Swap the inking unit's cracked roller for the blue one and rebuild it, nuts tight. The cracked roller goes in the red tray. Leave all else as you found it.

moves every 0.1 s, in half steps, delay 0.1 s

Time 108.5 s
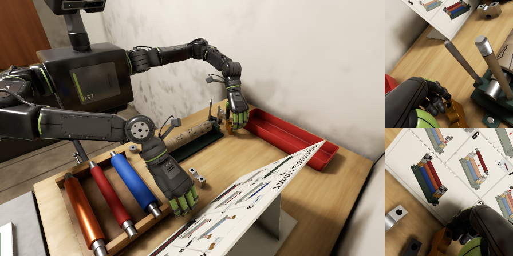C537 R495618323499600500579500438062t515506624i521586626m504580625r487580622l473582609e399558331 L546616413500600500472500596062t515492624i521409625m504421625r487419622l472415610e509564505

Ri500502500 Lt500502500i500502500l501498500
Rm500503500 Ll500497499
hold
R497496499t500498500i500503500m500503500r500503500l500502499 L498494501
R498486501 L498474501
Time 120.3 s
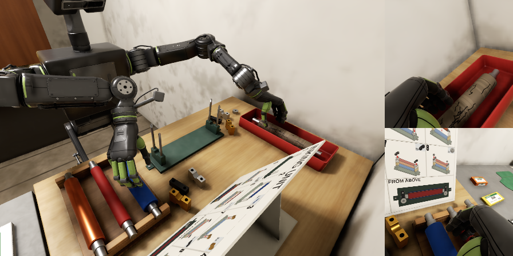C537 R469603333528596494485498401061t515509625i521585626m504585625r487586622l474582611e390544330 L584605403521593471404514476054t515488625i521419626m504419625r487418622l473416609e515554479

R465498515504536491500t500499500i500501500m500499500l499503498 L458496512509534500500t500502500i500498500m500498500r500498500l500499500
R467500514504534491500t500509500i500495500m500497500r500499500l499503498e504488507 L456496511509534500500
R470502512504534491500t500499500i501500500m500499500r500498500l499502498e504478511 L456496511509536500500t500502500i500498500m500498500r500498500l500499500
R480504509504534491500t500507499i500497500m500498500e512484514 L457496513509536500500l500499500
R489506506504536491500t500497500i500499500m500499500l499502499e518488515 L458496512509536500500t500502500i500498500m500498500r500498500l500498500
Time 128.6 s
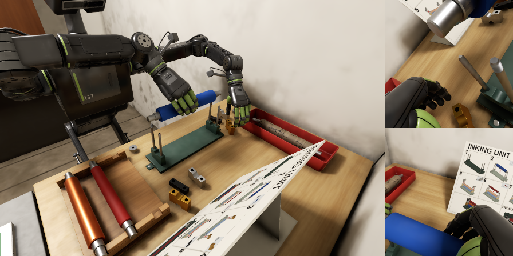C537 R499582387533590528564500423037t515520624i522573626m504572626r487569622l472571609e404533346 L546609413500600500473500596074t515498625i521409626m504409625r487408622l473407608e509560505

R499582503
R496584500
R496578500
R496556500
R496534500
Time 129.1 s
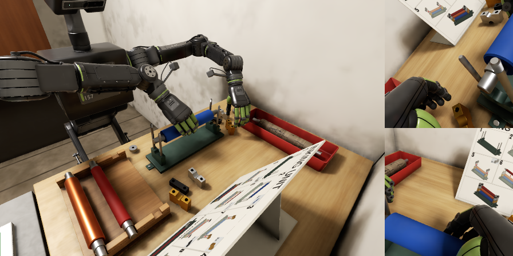C537 R500604387532590528567499426037t515520624i522573626m504572626r487569622l472571609e409543344 L546610413500600500473500596074t515498625i521409626m504409625r487408622l473407608e509560505

R496512500i499483496r501495498l501498500
R495500498
hold
hold
R498504496501498502500
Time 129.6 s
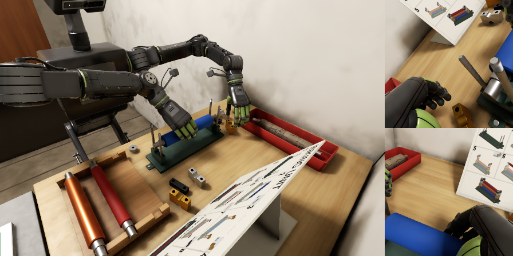C537 R500607387532590528567499426037t515520624i521573626m504572626r488569622l473571609e410546343 L546609413500600500473500596074t515498625i521409626m504409625r487408622l473407608e509560505

R499512494
R497516495500498500500r500496499
R496514497
R496514500
R496514500
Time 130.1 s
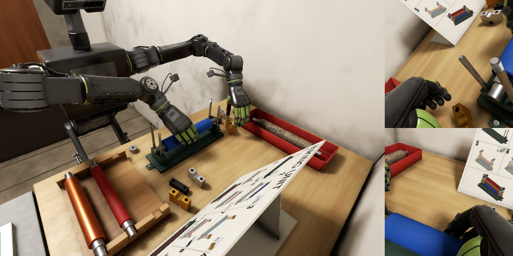C537 R500612387531590529568500427037t515520624i521573626m504572626r487569622l473571609e410549342 L546610413500600500473500596074t515498625i521409626m504409625r487408622l473407608e509560505

R496514500
R497512499
R497508499
hold
hold
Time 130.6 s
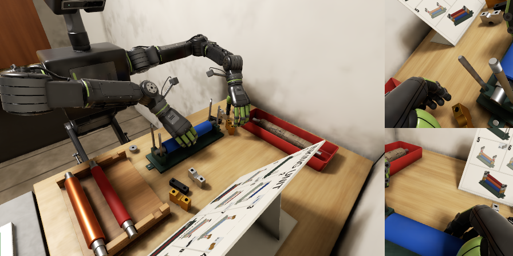C537 R500615387532590529568500427037t515520624i521572626m504571625r487569621l473571609e411551342 L546609413500600500473500596074t515498625i521409626m504409625r487408622l473407608e509560505

Rt500529491i499484496m500493498 L498496501
R497510499t499522495i500488498m500495499r500497499l500499500 L498494501
Rt500507499i500496500m500498500r500499500 L497490499
Rt500499500i500501500m500501500r500501500l500501500 L497490499
Rt500497500i500503500m500504500r500504500l500504500 L497490499
Rt500499500i500501500m500502500r500502500l500502500 L498490501
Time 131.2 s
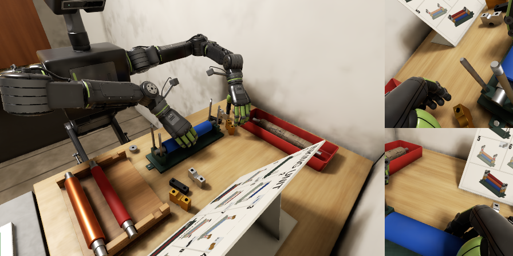C537 R500616387532590529568500427039t515519625i521573626m504572626r487570621l473571609e411551342 L546608413500600500473500596074t515498625i521409626m504409625r487408622l473407608e509560505

R497498499t500498500i500503500m500503500r500503500l500503500 L498488501
R496492500t500496500i500504500m500504500r500506500l500507500 L497486499
R496472502t500497500r500506500e497476506 L496486500
R496448497t500498500m500503500r500505500l500505500e491466505 L496486500
R497426481497498504500e479456500 L498488501
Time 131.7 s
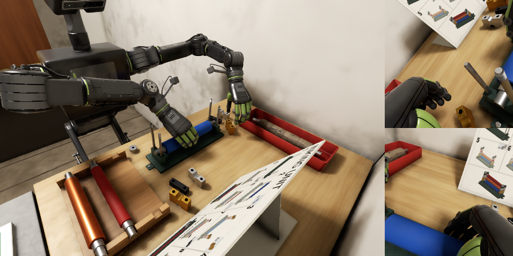C537 R500611386532590529568500427048t515515625i521578626m504578626r487578621l473580609e410548343 L546605413500600500473500596074t515498625i521409626m504409625r487408622l473407608e509560505

R494418460494496506500t500497500i500503500m500504500r500504500l500504500
R491442430490494510500 L497500499
R490476407486492512500t500496500i500504500m500504500r500505500l500504500 L497506499
R492500395484492513500i500503500m500503500 L497510499
R492510395484492516500t500495500i500505500m500505500r500505500l500504500 L498508501
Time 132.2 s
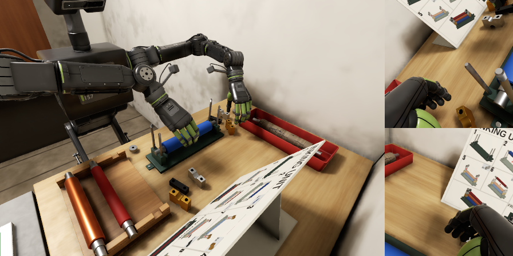C537 R498600366521595521572499431057t515511625i521583626m504583626r487584621l473586609e402542338 L546606413500600500473500596074t515498625i521409626m504409625r487408622l473407608e509560505

R489514397484492516500l500502500 L496506502
R489516397483492514500t500495500i500505500m500505500r500505500l500502500 L496506502
R490516396483492514500l500503499 L496506500
R489516397483492514500t500495500i500504500m500504500r500504500l500504498 L497504499
R489514401484494513500 L498502501
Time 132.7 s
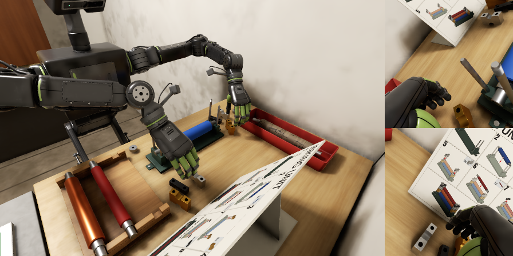C537 R496605338506600507577500436070t515504625i521589626m504590626r487590621l473590609e398546334 L546608413500600500473500596074t515498625i521409626m504409625r487408622l473407608e509560505

R491518409486494512500i500502500m500502500r500502500l499503499 L498502501
R494526439489496509500 L496502500
R495532471
R496522493498498501500 L498498501
R496506497 L498498501
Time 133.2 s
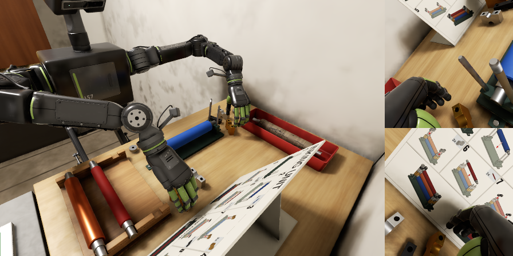C537 R494612324499600500579501439074t515502625i521591626m504591626r487592622l472593608e398551332 L546609413500600500473500596074t515498625i521409626m504409625r487408622l473407608e509561505

hold
hold
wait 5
R498512501 L496510500500502500500
R500526500 L496524500
R497532499 L496530500
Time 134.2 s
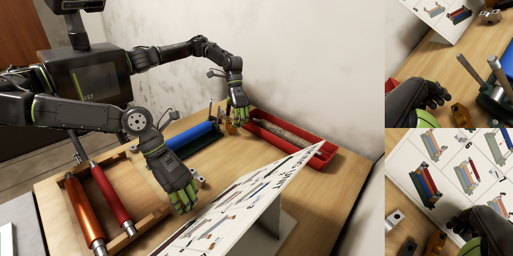C537 R494614324499600500579501439074t515502625i521591626m504591626r487592622l472593608e398551332 L546611413500600500473500596074t515498625i521409626m504409625r487408622l473407608e509561505

R497524499 L497524499
R498512501 L498512501
R498502501 L496502502
hold
Rt500505500i500497500m500494500r500494500l500495501 Lt500496500i500504500m500506500r500506500l500505501
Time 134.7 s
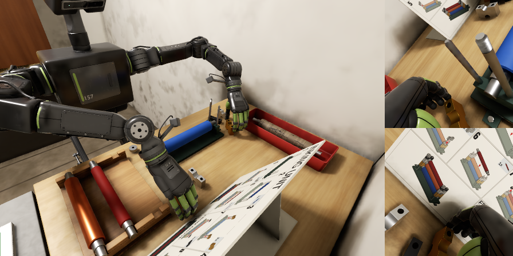C537 R495618324499600500579501439074t515502625i521591626m504591626r487592622l472593608e399554332 L546616414500600500473500596074t515498625i521409626m504409625r487408622l473407608e509562505

Rt500511500i500491500m500488500r500488500l500488501 Lt500490500i500511500m500512500r500512500l500512501
Rt500511500m500488500r500488500l500487501 Li500511500m500512500r500512500l500513501
Rt500510499i500492499m500489499r500489500l500491499 Lt500491500i500497500m500511500r500511500l500505500
Rt500497500i499504500m500494500r500495500l500497499 Lt500503500m500505500r500505500l500505500
Rt500502500i499500500m500500499r501500500l500501500 Lt500501500i500503500m500499500l500501500
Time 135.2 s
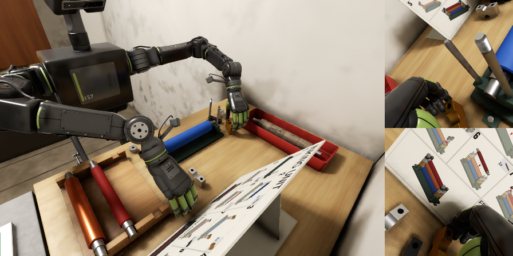C537 R495618323499600500579501439056t515510624i522585626m504576625r487577622l473578609e399554332 L546616414500600500473500596056t515490625i521413626m504424625r487423622l473420609e509562505

Rt501510500i499495500m500501500 Lt500493499i500510499m500500499l500502500
Rt501519498i500490499m500497499r500501500l500501500 Lt501483498i500512499m500503499
Rt501518498i500489499r500499500 Lt501481498i500510499
Rt501518497i500486499m500495499r500497500l500497500 Lt502481498i499514499m500505500r500502500l500502500
Ri499483499m500496500r500496500l500496500 L497496499i499517499m500505500r500504500l500504500
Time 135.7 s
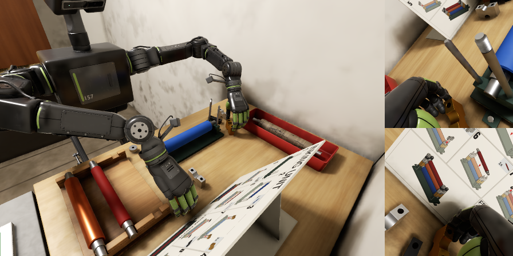C537 R495618323499600500579501439051t515514624i521588625m504573624r488577622l473579609e399554332 L546616414500600500473500596052t514487624i521414625m504427624r487424622l473423609e509562505

hold
Rm500498500r500498500
hold
hold
R496474500 L498480501500496500500
R496448502 L498462501500490500500
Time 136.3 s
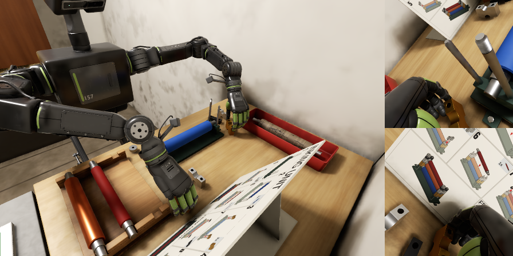C537 R494618323499600500579501439049t514514624i521588625m504569624r488573622l473575609e399554332 L546616413500600500473500596050t514487625i521414625m504431624r487428622l473426609e509562505

R496420502 L497442499500484500500
R496406505 L496428500502478499500e498476496
R490400515500502500500 L497418499501474497500e496472497
R482406530500504500500 L497418499499474498500e497472495
R471420550500506500500t503517498 L491420500500474500500
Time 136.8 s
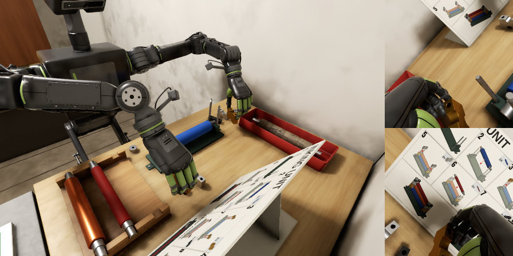C537 R493596326499600500579500438049t514515624i521588625m504569624r488573622l473575609e397545334 L546599413500600500456500590050t514487625i521414625m504431624r487428622l473426609e508558506

R462434567500508500500e477442517 L483418498500474500500
R455448575500510500500 L469426494502476499500
R453458581500512500500 L456432490502478499500
R454464582500512500500 L443440488500480500500
R454464582501514502500 L439448488500480500500
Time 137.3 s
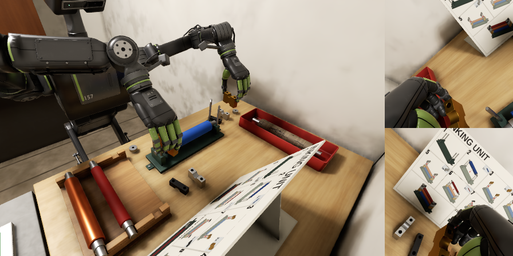C537 R482581347500600499572500431049t515514624i521588625m504569624r488573622l473575609e390528339 L537579412500600500436500577050t514487625i521414625m504431624r487428622l473426609e507549503

R454464582501518502500 L439458488500482500500
R458470573500520500500 L444470490500484500500
R470490553502516499500 L459492493500490500500
R483508528503510501500 L477510496
R492510511 L492512498500498500500
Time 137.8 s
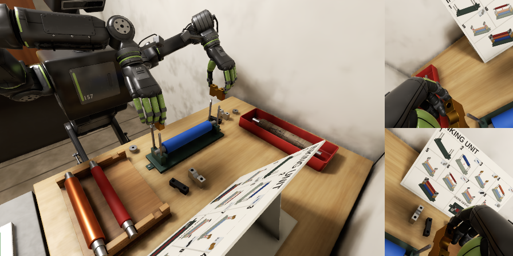C537 R474576362500600500562500421049t515514624i521588625m504569624r488573622l473575609e390521345 L525573410500600499427500569050t514487625i521414625m504431624r487428622l473426609e507545501

hold
L497498499t503482498
hold
hold
R494502501 L498502501499500503500
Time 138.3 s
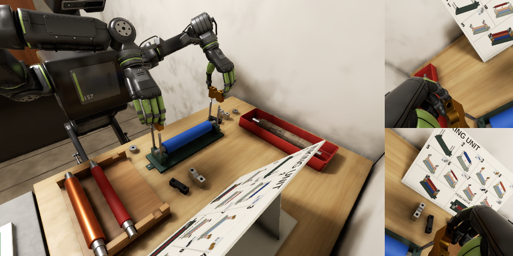C537 R473577363499600501561501421049t515514624i521588625m504569624r488573622l473575609e390521345 L525575409500600499427500568050t515487625i521414625m504431624r487428622l473426609e507545501

R491506505501502497500 L501506502498498505500
R493508504 L499508503
R496506500 L498506501
R497508499 L496506500
R497508499 L496506500e497498504
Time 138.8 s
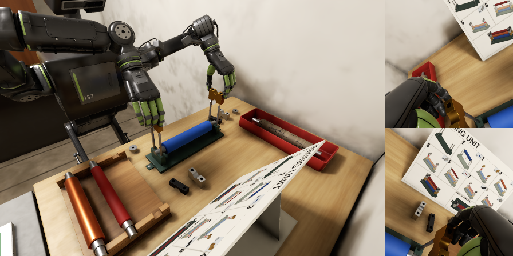C537 R473579364500600501560500420049t515514624i521588625m504569624r488573622l473575609e390521345 L526577410497600499426499567050t515487625i521414625m504431624r487428622l473426609e507546501

L497504499
L497498499
hold
hold
R496506502 L498504501
R496516502 L499514503
